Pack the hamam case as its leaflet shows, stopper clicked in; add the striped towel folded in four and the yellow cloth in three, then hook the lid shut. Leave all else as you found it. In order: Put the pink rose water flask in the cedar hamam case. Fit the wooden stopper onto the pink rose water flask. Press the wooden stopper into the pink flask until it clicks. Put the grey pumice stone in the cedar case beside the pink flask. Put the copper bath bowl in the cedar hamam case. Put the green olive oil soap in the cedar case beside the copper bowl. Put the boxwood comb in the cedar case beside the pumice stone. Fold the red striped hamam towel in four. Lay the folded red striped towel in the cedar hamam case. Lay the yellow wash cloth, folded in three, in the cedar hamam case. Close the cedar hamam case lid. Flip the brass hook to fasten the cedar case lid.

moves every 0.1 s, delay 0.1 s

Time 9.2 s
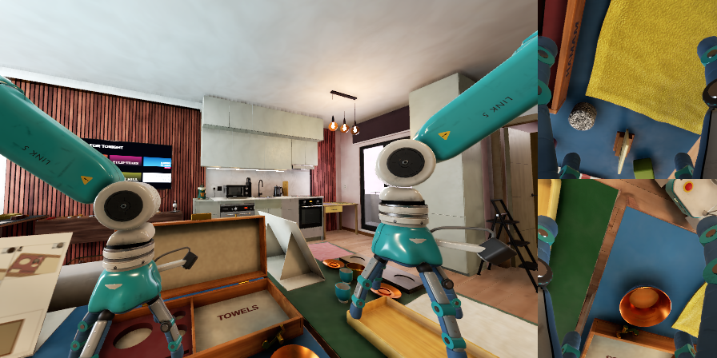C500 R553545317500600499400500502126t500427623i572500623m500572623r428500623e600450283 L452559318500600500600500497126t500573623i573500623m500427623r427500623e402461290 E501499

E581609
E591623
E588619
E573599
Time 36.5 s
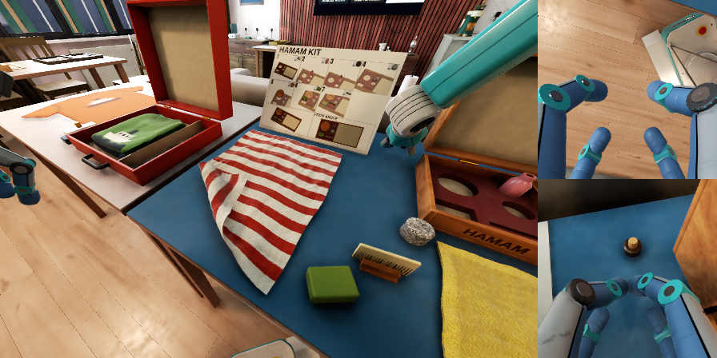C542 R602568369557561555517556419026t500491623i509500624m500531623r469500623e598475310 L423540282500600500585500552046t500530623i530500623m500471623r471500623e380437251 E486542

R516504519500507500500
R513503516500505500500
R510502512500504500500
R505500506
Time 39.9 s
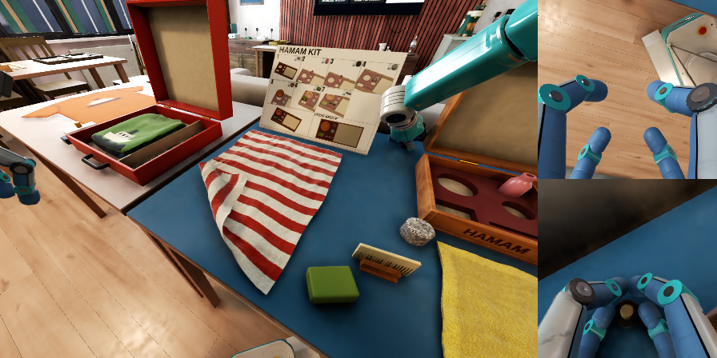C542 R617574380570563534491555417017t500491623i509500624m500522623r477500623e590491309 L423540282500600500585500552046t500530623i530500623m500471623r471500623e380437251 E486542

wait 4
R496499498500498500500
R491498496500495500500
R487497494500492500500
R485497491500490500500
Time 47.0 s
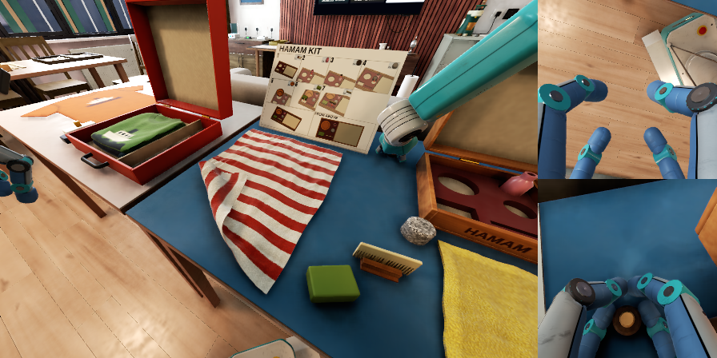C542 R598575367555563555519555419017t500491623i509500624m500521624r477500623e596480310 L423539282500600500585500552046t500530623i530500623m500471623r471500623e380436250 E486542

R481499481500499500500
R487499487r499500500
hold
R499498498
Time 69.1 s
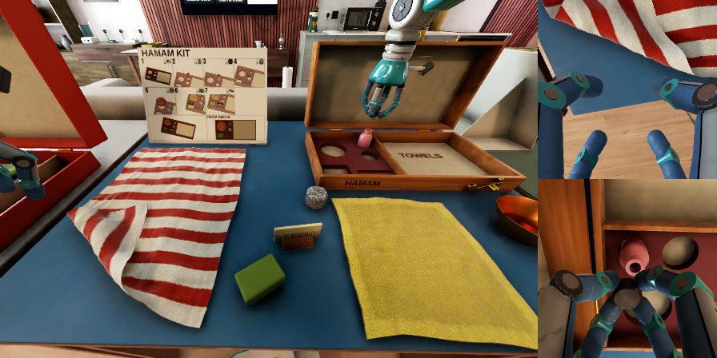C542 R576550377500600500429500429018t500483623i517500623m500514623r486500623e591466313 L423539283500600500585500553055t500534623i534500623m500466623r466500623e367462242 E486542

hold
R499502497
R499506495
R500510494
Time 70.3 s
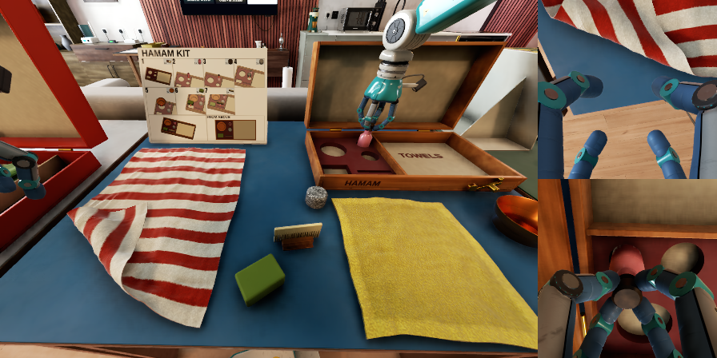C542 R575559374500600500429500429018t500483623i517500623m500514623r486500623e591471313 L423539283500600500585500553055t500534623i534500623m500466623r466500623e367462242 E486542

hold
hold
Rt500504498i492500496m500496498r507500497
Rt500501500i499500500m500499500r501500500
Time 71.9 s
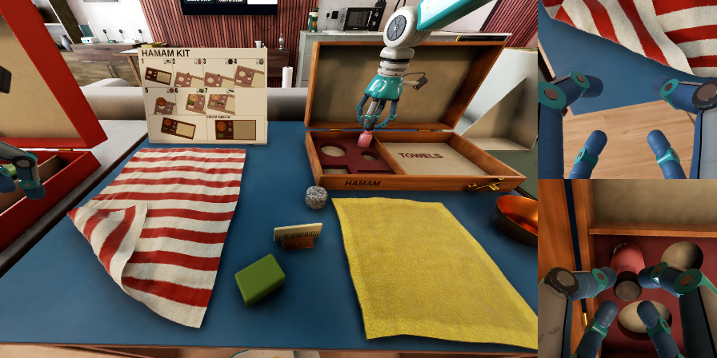C542 R575556374500600500429500429028t500479623i521500623m500521623r479500623e592468312 L423539283500600500585500553055t500534623i534500623m500466623r466500623e367462242 E486542

R500488499
hold
hold
hold
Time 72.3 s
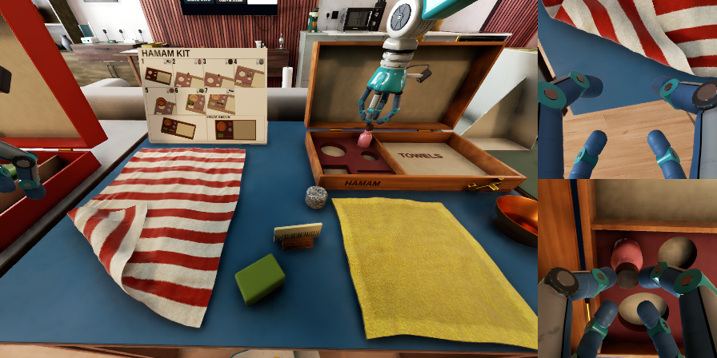C542 R575553374500600500429500429028t500479623i521500623m500521623r479500623e593466312 L423539283500600500585500553055t500534623i534500623m500466623r466500623e367462242 E486542

Rt500505500i496500500m500496500r505500500
hold
Rt500505500i495500500m500495500r505500500
Rt500505500i495500500m500495500r506500500
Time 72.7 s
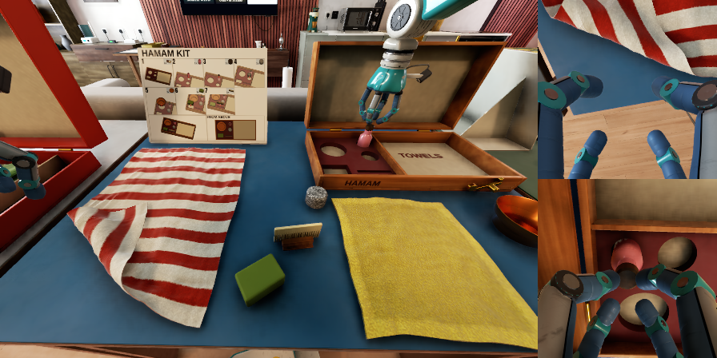C542 R575553374500600500429500429020t500484623i517500623m500517623r483500623e593466312 L423539283500600500585500553055t500534623i534500623m500466623r466500623e367462242 E486542

Rt500505500i495500500m500495500r506500500
Rt500505500i495500500m500495500r506500500
Rt500505500i495500500m500495500r506500500
Rt500505500i495500500m500495500r506500500
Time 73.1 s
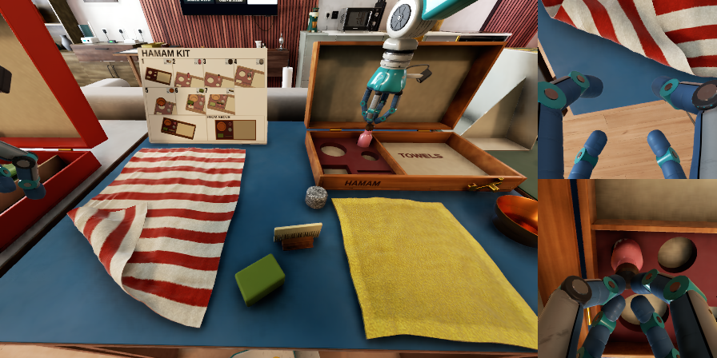C542 R575553374500600500429500429009t500490623i512500623m500512623r490500624e593466312 L423539283500600500585500553055t500534623i534500623m500466623r466500623e367462242 E486542

Rt500505500i495500500m500495500r506500499
Rt500505500i494500500m500495500r506500499
Rt500505500i494500500m500494500
Rt500504498i496500498m500496498r505500498
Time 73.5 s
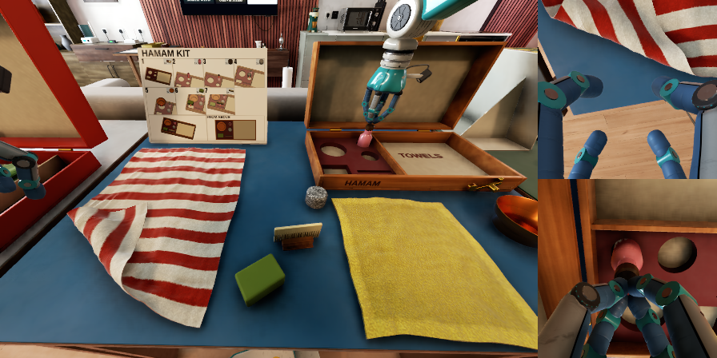C542 R575553374500600500429500429002t500493625i508500625m500508625r492500625e593466312 L423539283500600500585500553055t500534623i534500623m500466623r466500623e367462242 E486542

Rt500507496i491500495m500492496r510500495
Rt500507496m500492496
Rt500507497i491500496m500492496r510500495
R501501499t500507497
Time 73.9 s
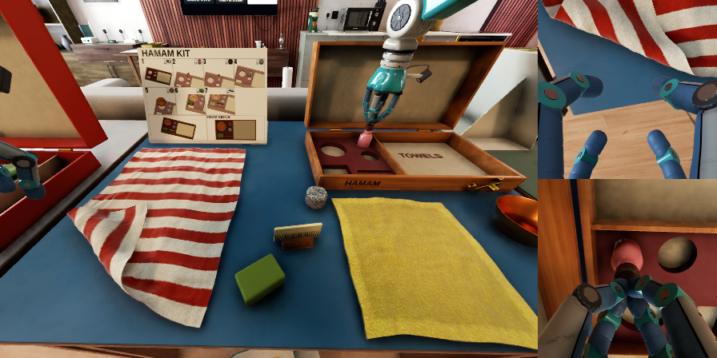C542 R575553374500600500429500429000t500494624i507500624m500507624r493500625e593466312 L423539283500600500585500553055t500534623i534500623m500466623r466500623e367462242 E486542

R501503499
R500505499
R499506499i492500495r509500495
R500508498t500506496
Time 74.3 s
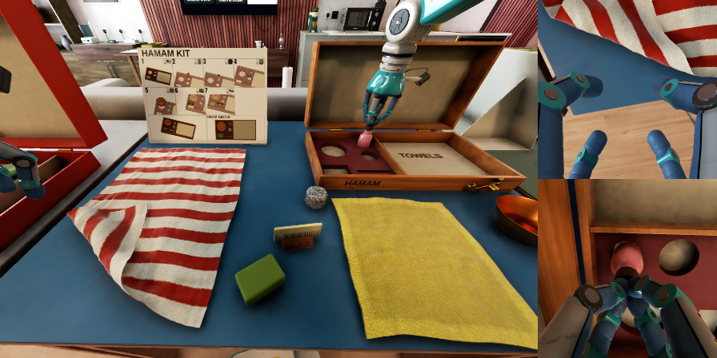C542 R575556374500600500429500429000t500494625i507500624m500507624r493500625e592468312 L423539283500600500585500553055t500534623i534500623m500466623r466500623e367462242 E486542

R500510497t500512493i484500491m500484491r517500490
R500513497t500524482i468500473m500468474r533500472
R501516496t500534469i458500453m500459453r543500451 L501499500
R501518496t500534468i458500451m500459451r544500449
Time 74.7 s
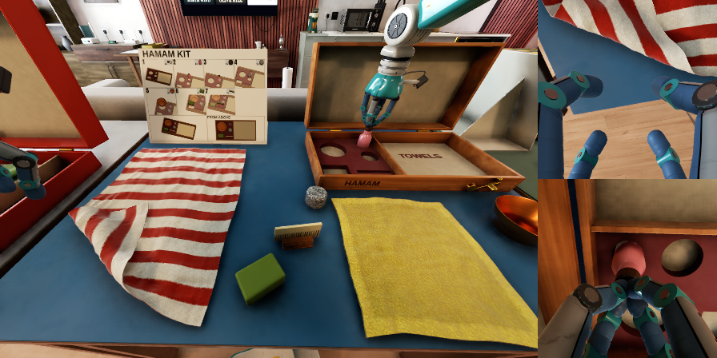C542 R575556375500600502429501430000t500496623i506500623m500505623r495500623e592469313 L423539283500600501585499553055t500534623i534500623m500466623r466500623e368462243 E486542

R501519495m500460452r543500450
Ri459500452m500460453r543500451
hold
hold
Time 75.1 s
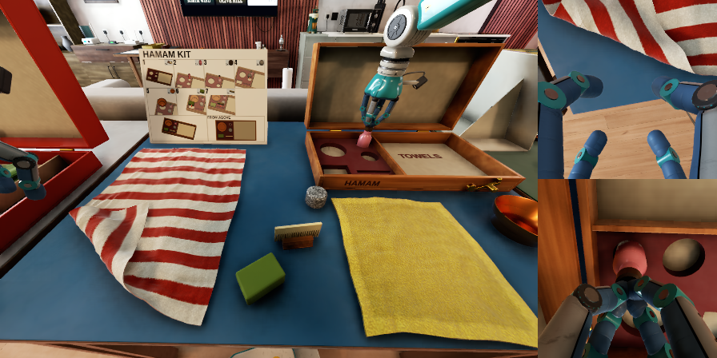C542 R575556376500600502429501430000t500496623i505500623m500505623r495500623e592470313 L423539283500600501585499553055t500534623i534500623m500466623r466500623e368462243 E486542

hold
hold
R501515495t500531472i460500456m500461457r541500455
R501511496t500517485i474500476m500475476r527500475
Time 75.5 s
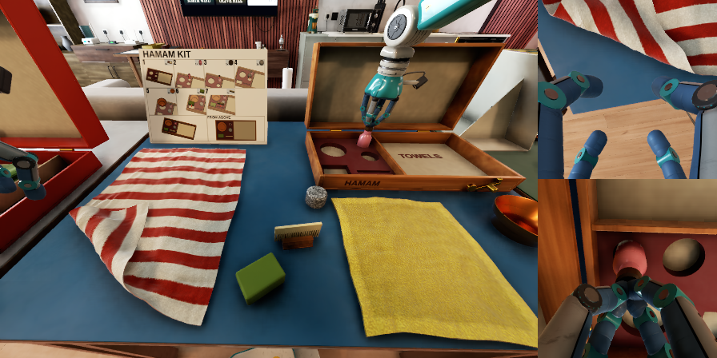C542 R575556375500600502429501430000t500496623i505500623m500505623r495500623e592469313 L423539283500600501585499553055t500534623i534500623m500466623r466500623e368462243 E486542

R501506497t500495497i500500495m500501495r500500495
R501501497t500483500i515500500m500516500r484500500
R501496498i515500502m500515502
R501492499t500487503r487500503
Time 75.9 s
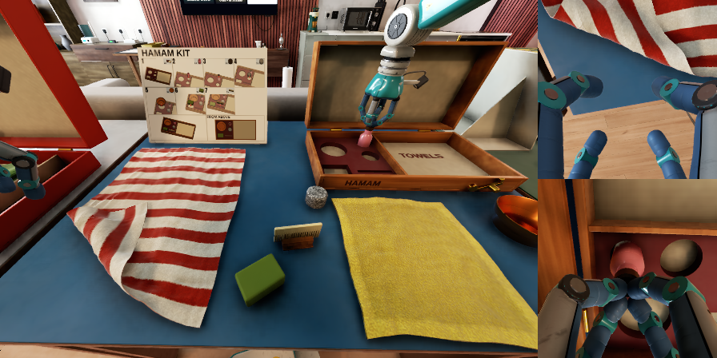C542 R575556374500600500429500429019t500483622i515500622m500515622r485500622e592468312 L423538282500600500585500553055t500534623i534500623m500466623r466500623e367462242 E486542

Rt500495501
hold
R500502500r499500500
R500505500i501500500m500501500
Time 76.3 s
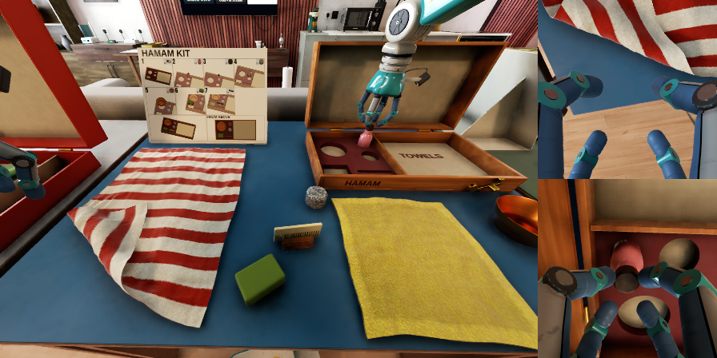C542 R575556374500600500429500429029t500478623i521500623m500521623r479500623e592468312 L423538282500600501585500553055t500534623i534500623m500466623r466500623e367462242 E486542

R500507499
R500507499
R500504499
hold
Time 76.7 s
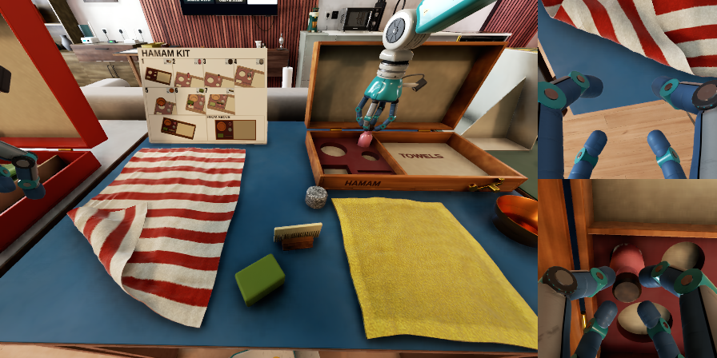C542 R575559374500600500429500429030t500478623i521500623m500521623r479500623e591471313 L423538282500600500585500553055t500534623i534500623m500466623r466500623e367462242 E486542

hold
Rt500504500i495500500m500496500r504500500
Rt500505500m500495500r505500500
Rt500505500i494500500m500495500r505500500
Rt500499500i499500500m500495500r506500500
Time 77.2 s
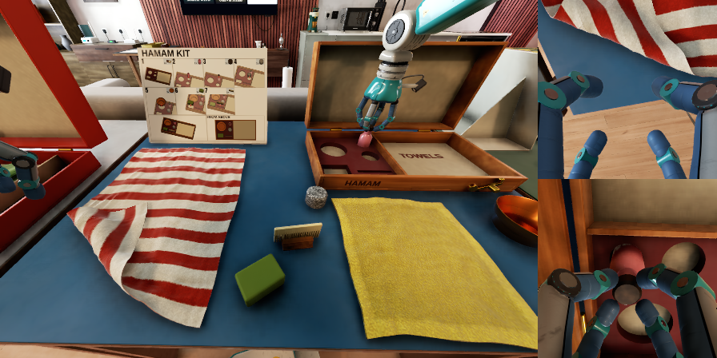C542 R575559374500600500429500429022t500482623i518500624m500517623r483500623e591471313 L423538282500600500585500553055t500534623i534500623m500466623r466500623e367462242 E486542

Rt500499500m500495500r506500500
Rt500502499i496500499m500498499r502500499
Rt500507498i490500496m500494496r507500496
Rt500508497i487500495m500491495r510500495
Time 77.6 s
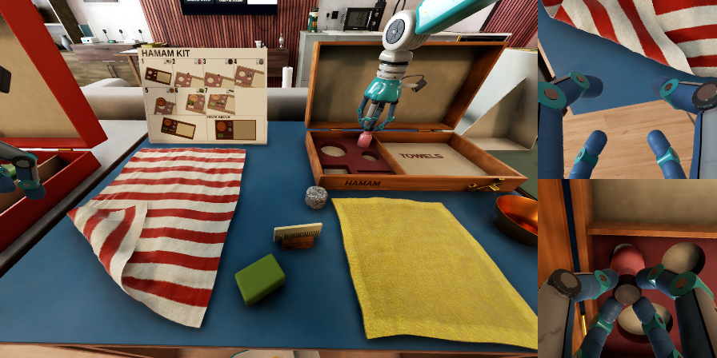C542 R575559374500600500429500429020t500482623i517500624m500515623r485500624e591471313 L423538282500600500585500553055t500534623i534500623m500466623r466500623e367462242 E486542

Rr510500495
Ri489500495m500491496
Rt500507497r510500495
R500497499i488500495
R500496499i488500494m500491496
R500495499
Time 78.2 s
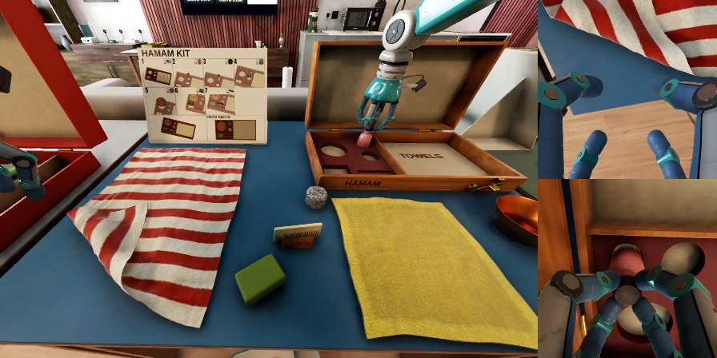C542 R575558374500600500429500429019t500483623i517500624m500515623r485500623e591470313 L423538282500600500585500553055t500534623i534500623m500466623r466500623e367462242 E486542

R500495499t500508497i487500494m500490496r511500495
Rt500508496m499490495
Rr511501494
Ri487501493r511501494
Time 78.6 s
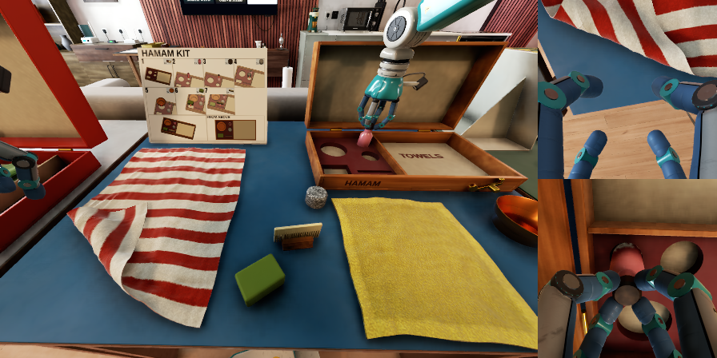C542 R575558374500600500429500429018t500483623i517500624m500515623r485500623e592470313 L423538282500600500585500553055t500534623i534500623m500466623r466500623e367462242 E486542

Ri486501493m499489495r511501494
Rt500509496i486501493m499489494r512501494
R500500500i486501493m499489494r512501494
R500502499i485501493m499489494r512501494
R500502499i485501493m499489495r512501494
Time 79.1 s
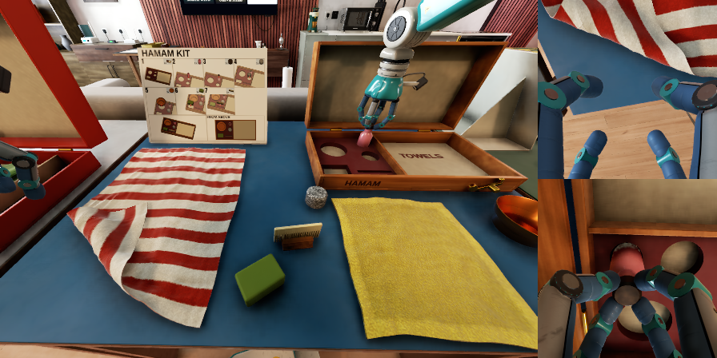C542 R575558375500600500429500429018t500483623i517500623m500515622r485500623e591470313 L423538282500600500585500553055t500534623i534500623m500466623r466500623e367462242 E486542

R501502499i485501493m499489495r512501494
hold
Ri485501493m499488495r512501494
Ri485501493m499488495r512501494
Ri485501492m499489494r512501494
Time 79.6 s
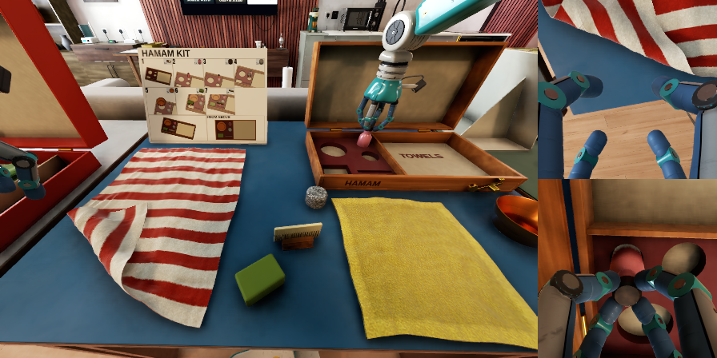C542 R575559374500600500429500429020t500482623i518500624m500515623r484500623e591471313 L423539282500600500585500553055t500534623i534500623m500466623r466500623e367462242 E486542

Rt500507497i488501495m499491496r509501496
Rt500502499i496500499m500497499r503500499
Rt500499500i501500500m500501500r499500500
Rt500498500i502500500m500502500r498500500
Rt500497500i503500500m500503500r497500500
Rt500496500i504500500m500504500r496500500
Rt500488500i512500500m500513500r487500500
Rt500481500i519500499m500521500r480500500
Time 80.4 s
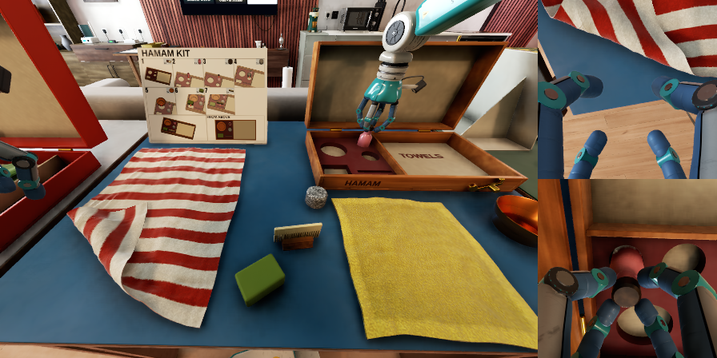C542 R575559374500600500429500429032t500476623i523500624m500521623r479500623e591471313 L423538282500600500585500553055t500534623i534500623m500466623r466500623e367462242 E486542

Rt500476500i524500499m500526500r474500500
Rt500484500m500520500
hold
Ri505500500
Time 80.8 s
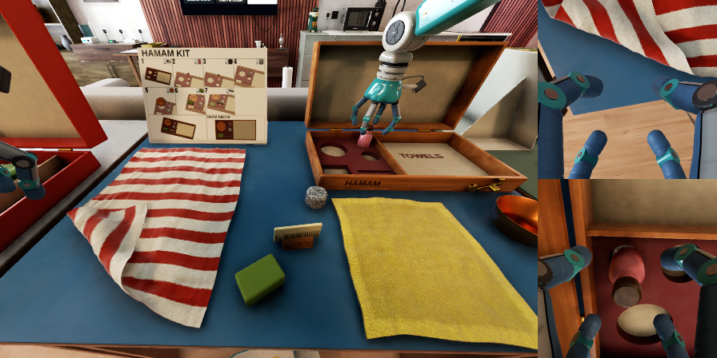C542 R575559374500600500429500429078t500454623i545500623m500545623r455500623e591471313 L423538282500600500585500553055t500534623i534500623m500466623r466500623e367462242 E486542

hold
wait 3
R500497499
R500492499
R500485499
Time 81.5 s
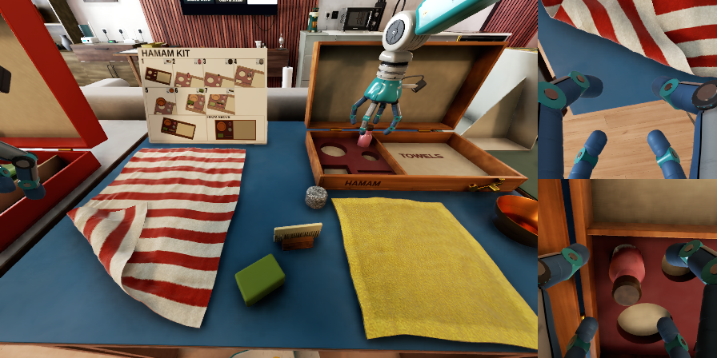C542 R575558374500600500429500429080t500453623i547500623m500547623r453500623e592470312 L423538282500600500585500553055t500534623i534500623m500466623r466500623e367462242 E486542

R500482499
R500483500
R500490499
R500495499
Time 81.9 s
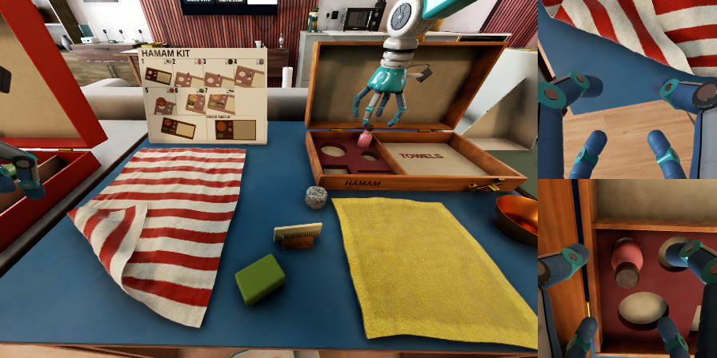C542 R575552374500600500429500429080t500453623i547500623m500547623r453500623e593466312 L423538282500600500585500553055t500534623i534500623m500466623r466500623e367462242 E486542

hold
hold
R497496495500501500500t500504500i496500500m500496500r504500500
R492493489500502500500t500505500i495500500m500495500r505500500e502486498
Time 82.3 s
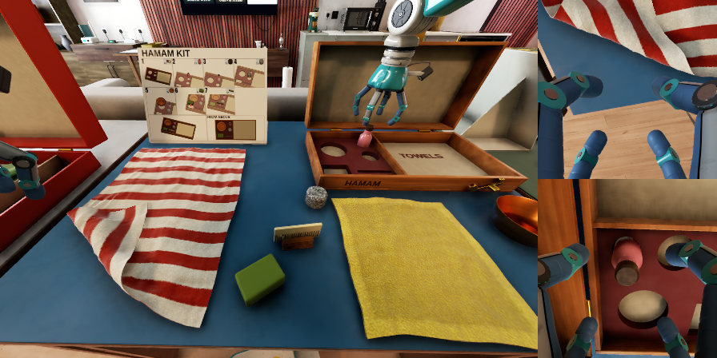C542 R575552374500600500429500430079t500454623i546500623m500546623r454500623e593465312 L423538282500600500585500553055t500534623i534500623m500466623r466500623e367462242 E486542

R483492479500504500500t500505500i495500500m500495500r505500500e503477497
R474495469500506500500t500505500i495500500m500495500r505500500
R468499462500507500500t500501500i499500500m500499500r501500500
R465502458500508501500t500510498i485500497m500485497r515500497
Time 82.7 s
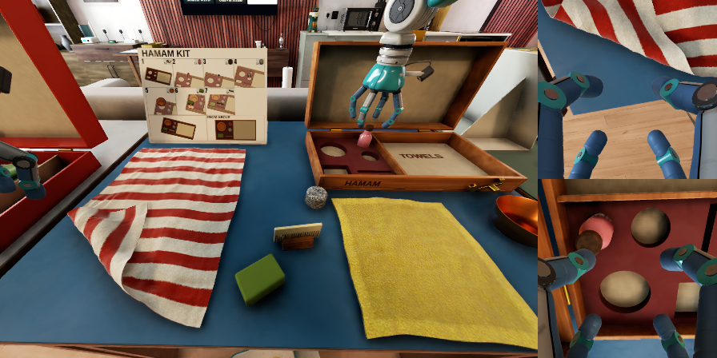C542 R564550362501600500423501436068t500460623i541500623m500541623r459500623e594455311 L423539282500600500585500553055t500534623i534500623m500466623r466500623e367462242 E486542

R465504457500509501500t500502500i497500500m500497500r503500500e496487499
R464505456499509500500t500510498i487500497m500487497r513500497e493494501
R464506457499509500500t500497501i504500501m500504501r496500501e491497502
R464508458500509501500e484498504
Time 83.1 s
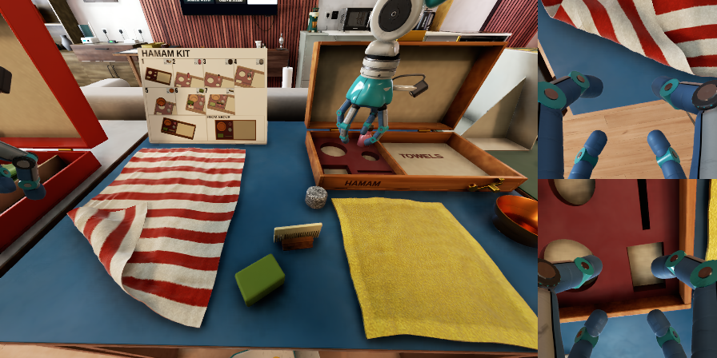C542 R549553343501600500416501446051t500467622i531500622m500531622r469500622e591451311 L423539282500600500585500553055t500534623i534500623m500466623r466500623e367462242 E486542

R465509458500508501500t500495501e478498505
R466510458499508500500e473497505
R468511461499508500500
R472512466500508500500
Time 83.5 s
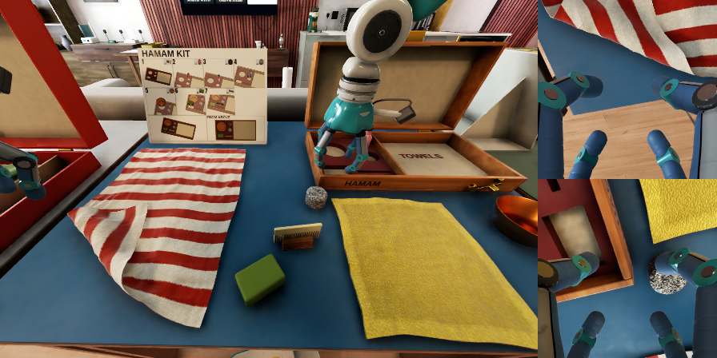C542 R534558326500600500410500457062t500462623i537500623m500538623r463500623e579450313 L423539282500600500585500553055t500534623i534500623m500466623r466500623e367462242 E486542

R481510476500506501500
R489508485
R496504493
hold
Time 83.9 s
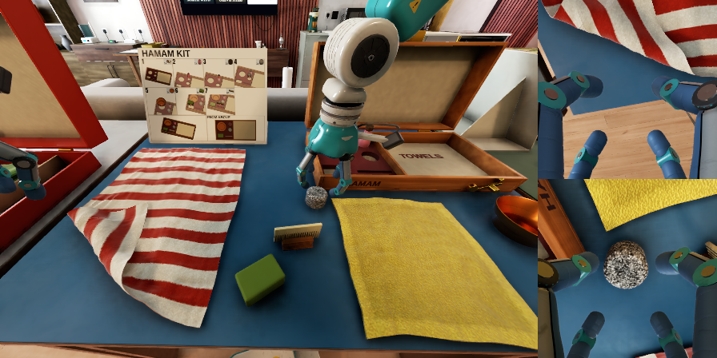C542 R528562319500600500408500461062t500462623i538500623m500538623r462500623e573452314 L423539282500600500585500553055t500534623i534500623m500466623r466500623e367462242 E486542

hold
R500504500
R500510501
R500517502e499520503
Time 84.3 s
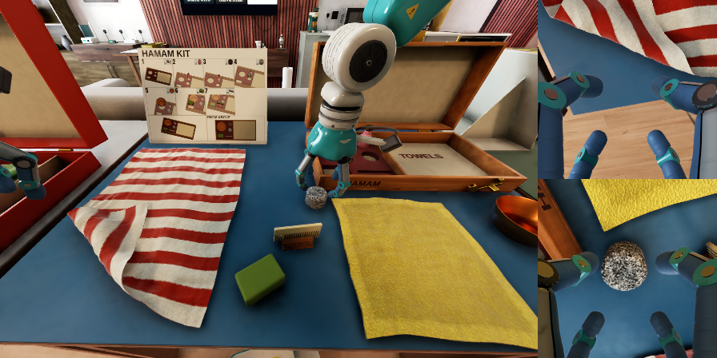C542 R528565319500600500408500461062t500462623i538500623m500538623r462500623e572454315 L423539282500600501585500553055t500534623i534500623m500466623r466500623e367462242 E486542

R500521502e501526503
R501519501e501523502
R500513500
R500505499
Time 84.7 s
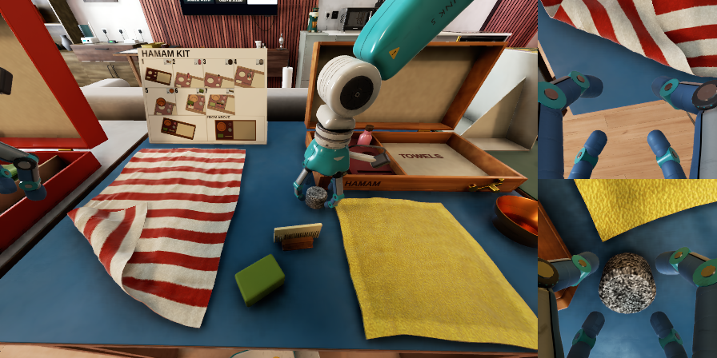C542 R528573320500600500408500461062t500462623i538500623m500538623r462500623e573463315 L423539282500600500585500553055t500534623i534500623m500466623r466500623e367462242 E486542

hold
hold
R500499500
hold
Rt500505500i496500500m500496500r504500500
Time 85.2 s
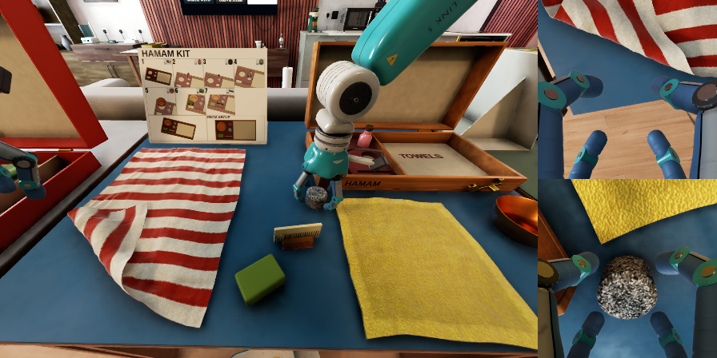C542 R528574320500600500408500461062t500462623i538500623m500538623r462500623e573463315 L423539282500600501585500553055t500534623i534500623m500466623r466500623e367462242 E486542

Ri495500500m500495500r505500500
Rt500505500i495500500m500495500r505500500
Rt500506500i495500500m500495500r505500500
Rt500505500i495500500m500495500r505500500
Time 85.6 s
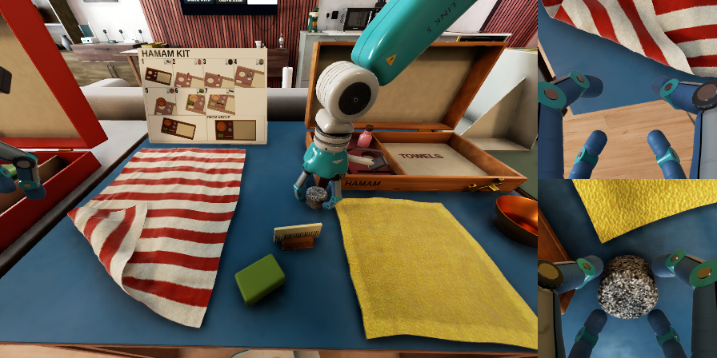C542 R528574320500600500408500461052t500467623i533500623m500533623r467500623e573463315 L423539282500600500585500553055t500534623i534500623m500466623r466500623e367462242 E486542

Rt500506500i495500500m500495500r505500500
Rt500506500i495500500m500495500r505500500
Rt500501500i495500500m500495500r505500500
Rt500502499i498500499m500498499r502500499
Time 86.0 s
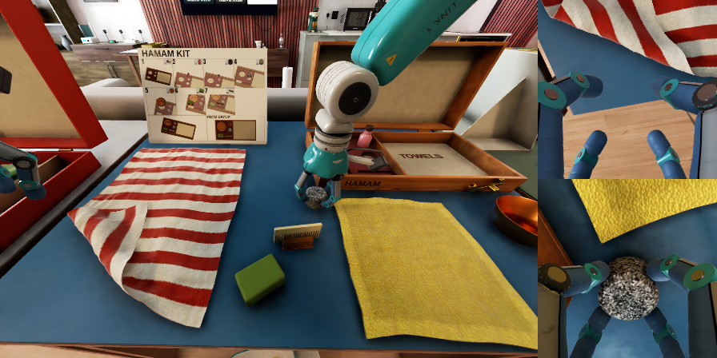C542 R528573320500600500408500461043t500472624i529500623m500529623r472500623e572463315 L423539282500600500585500553055t500534623i534500623m500466623r466500623e367462242 E486542

Rt500506498i493500498m500493498r506500498
Rt500510497i488500496m500488496r511500496
Rt500511496i486500495m500486495r513500495
Rm500486495
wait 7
R501492499
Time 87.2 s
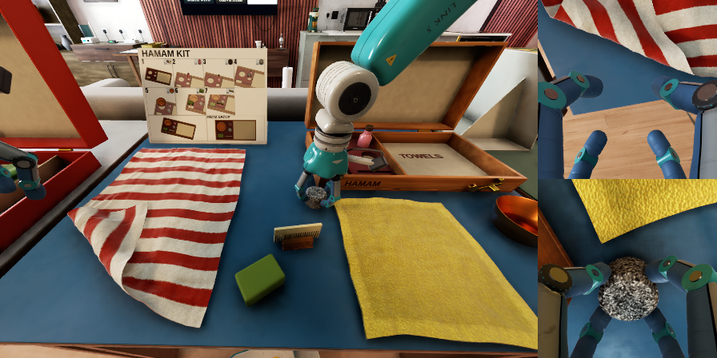C542 R528574320500600500408500461041t500474623i528500623m500528623r473500623e572463315 L423539282500600500585500553055t500534623i534500623m500466623r466500623e367462242 E486542

R501484500
R502471501
R503460503
R505452505500499500500
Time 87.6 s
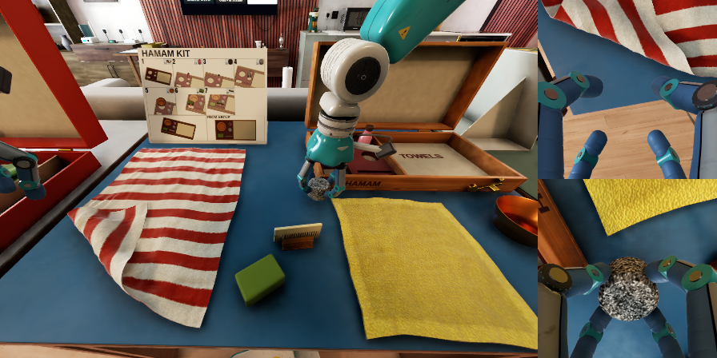C542 R529562320500600500408500461041t500474623i528500623m500528623r473500623e577455314 L423539282500600500585500553055t500534623i534500623m500466623r466500623e367462242 E486542

R509448507500498499500
R515450511500496499500
R520453516500495500500
R528463522500494500500
